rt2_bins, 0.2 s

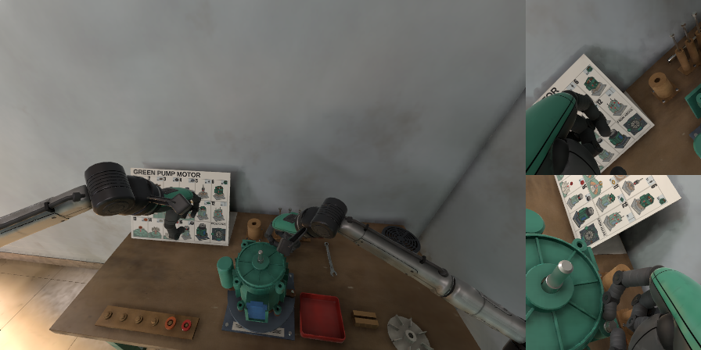R 439 -7 212, 0 -1 -100, 71 71 0, 0, tips 12 38 106, 27 55 108, 7 45 71, -10 41 63, -21 40 57. L 401 231 318, 1 -1 -100, -99 15 -1, 21, tips 17 -22 106, 17 -72 107, 7 -43 74, -10 -40 66, -21 -39 60. Base. Camera 98 10 692, 82 9 -57, 11 -99 0

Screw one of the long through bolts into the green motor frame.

0 128 128 128 128 128 128 255 129 128 127 128 128 128 128 128 128 128 128 128 128 128 128 128 128 128 128 128 128 198 128 128 128 128 128 128 128 128 128 128 128 128 128 128 128 128 128 128
